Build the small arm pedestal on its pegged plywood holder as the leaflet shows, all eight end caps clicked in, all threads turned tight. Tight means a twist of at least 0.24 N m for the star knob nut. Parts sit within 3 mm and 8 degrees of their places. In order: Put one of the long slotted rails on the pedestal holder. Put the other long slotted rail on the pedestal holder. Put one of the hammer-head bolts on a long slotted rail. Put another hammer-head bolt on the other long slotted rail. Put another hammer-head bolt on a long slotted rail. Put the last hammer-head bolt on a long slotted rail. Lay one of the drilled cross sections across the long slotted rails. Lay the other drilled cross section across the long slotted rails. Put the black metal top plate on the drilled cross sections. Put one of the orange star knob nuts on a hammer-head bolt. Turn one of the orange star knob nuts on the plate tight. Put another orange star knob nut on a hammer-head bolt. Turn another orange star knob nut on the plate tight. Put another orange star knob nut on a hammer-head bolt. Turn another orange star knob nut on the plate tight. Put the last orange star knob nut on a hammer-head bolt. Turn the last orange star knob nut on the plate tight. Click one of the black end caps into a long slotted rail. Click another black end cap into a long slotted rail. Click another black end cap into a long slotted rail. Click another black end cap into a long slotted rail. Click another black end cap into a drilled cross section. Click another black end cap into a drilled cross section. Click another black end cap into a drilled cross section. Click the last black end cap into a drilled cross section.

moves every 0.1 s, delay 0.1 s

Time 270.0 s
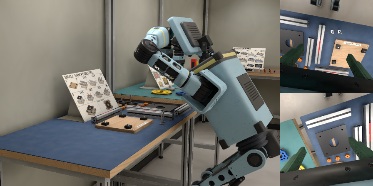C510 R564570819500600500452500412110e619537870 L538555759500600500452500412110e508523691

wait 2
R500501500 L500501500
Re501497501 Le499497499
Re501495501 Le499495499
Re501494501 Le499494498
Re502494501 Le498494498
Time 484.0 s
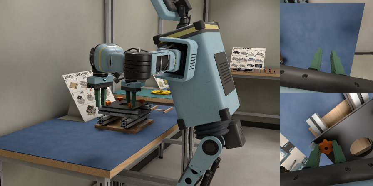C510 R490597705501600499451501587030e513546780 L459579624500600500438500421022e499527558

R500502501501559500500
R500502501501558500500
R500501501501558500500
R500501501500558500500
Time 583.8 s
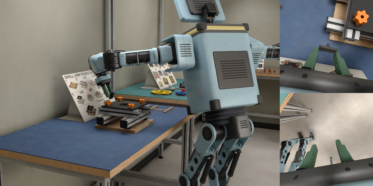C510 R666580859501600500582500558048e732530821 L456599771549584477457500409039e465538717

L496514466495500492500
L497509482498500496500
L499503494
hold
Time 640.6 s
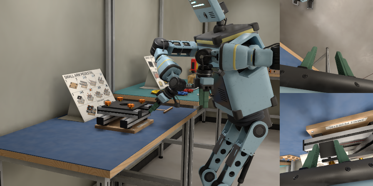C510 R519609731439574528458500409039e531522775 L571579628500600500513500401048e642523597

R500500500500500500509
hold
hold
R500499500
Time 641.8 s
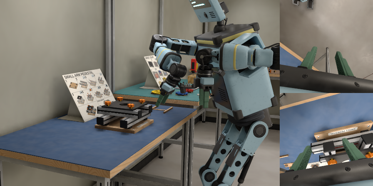C510 R535596724469594514458500409080e528517786 L571579628500600500513500401048e642523597

R543479480490500477500
R533487485493500483500
R518494492496500491500
R506498497
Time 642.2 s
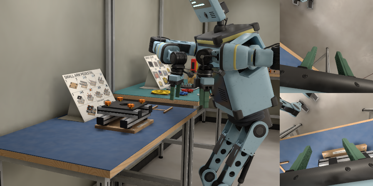C510 R552587716499600501458500409080e527520788 L571579628500600500513500401048e642523597

R501500499500500499500
hold
hold
hold
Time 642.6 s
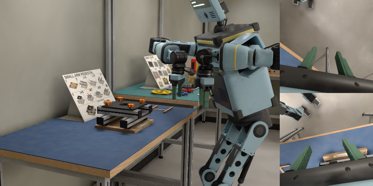C510 R553587716500600500459500409080e527520788 L571579628500600500513500401048e642523597

hold
hold
hold
hold
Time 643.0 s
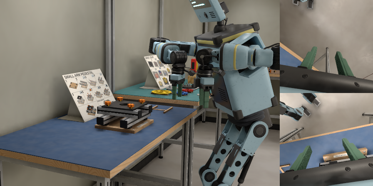C510 R553587716500600500459500409080e527520788 L571579628500600500513500401048e642523597

hold
hold
hold
hold
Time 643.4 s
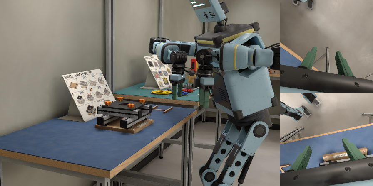C510 R553587716500600500459500409080e527520788 L571579628500600500513500401048e642523597

done
